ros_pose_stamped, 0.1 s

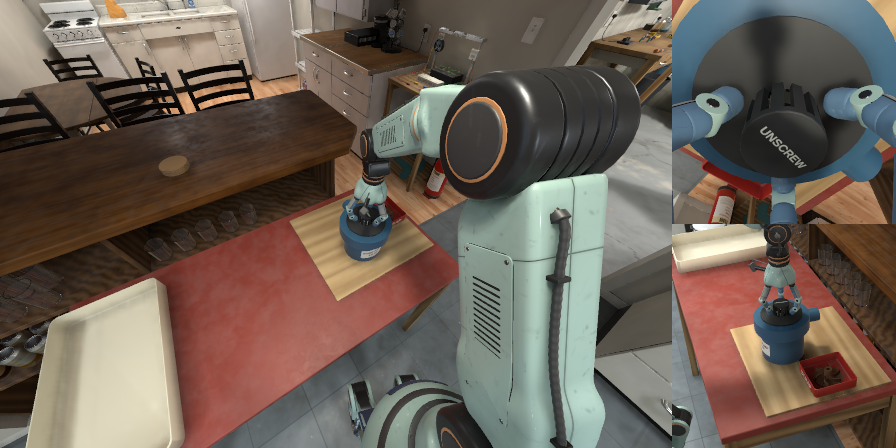R 506 43 188, 0 1 -100, 82 58 1, 58, tips 0 -37 147, 31 19 146, -32 18 147. Base. Camera 48 200 731, 62 -8 -78, -13 -99 0
pose: {position: {x: 0.5062, y: 0.0426, z: 0.1881}, orientation: {x: 0.461, y: 0.887, z: 0.004, w: 0.000}}
gripper: {position: 0.0578}
thumb: {thumb_x: 0.0000, thumb_y: -0.0373, thumb_z: 0.1470}
index: {index_x: 0.0315, index_y: 0.0186, index_z: 0.1462}
middle: {middle_x: -0.0320, middle_y: 0.0182, middle_z: 0.1469}
base: {forward: 0.0000, left: 0.0000, turn_left: 0.000}

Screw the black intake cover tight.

pose: {position: {x: 0.5062, y: 0.0427, z: 0.1881}, orientation: {x: 0.418, y: 0.908, z: 0.005, w: 0.002}}
thumb: {thumb_x: 0.0000, thumb_y: -0.0373, thumb_z: 0.1471}
index: {index_x: 0.0313, index_y: 0.0184, index_z: 0.1461}
middle: {middle_x: -0.0319, middle_y: 0.0180, middle_z: 0.1470}
base: {forward: 0.0001, left: 0.0000, turn_left: 0.000}
